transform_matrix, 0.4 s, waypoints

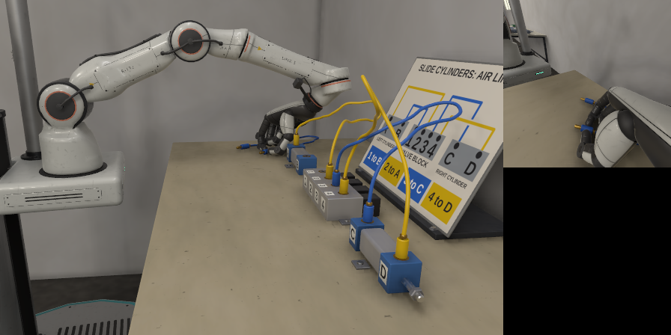R 605 11 -2, -42 -17 -89, -37 93 0, 0, tips 25 51 154, 26 80 155, 9 62 91, -14 59 80, -31 59 73. Base. Camera 244 -1207 332, 24 93 -28, 97 -25 0
matrix: -0.833 -0.366 -0.415 0.605 -0.326 0.931 -0.165 0.011 0.447 -0.002 -0.895 -0.002; gripper: 0.000; thumb: 0.025 0.051 0.154; index: 0.026 0.080 0.155; middle: 0.009 0.062 0.091; ring: -0.014 0.059 0.080; little: -0.031 0.059 0.073
base: 0.000 0.000 0.000

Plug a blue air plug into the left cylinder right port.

matrix: -0.833 -0.365 -0.417 0.592 -0.325 0.931 -0.165 0.008 0.448 -0.002 -0.894 0.012; thumb: 0.028 0.071 0.144; index: 0.030 0.062 0.146; middle: 0.009 0.063 0.089; ring: -0.014 0.061 0.080; little: -0.030 0.059 0.072
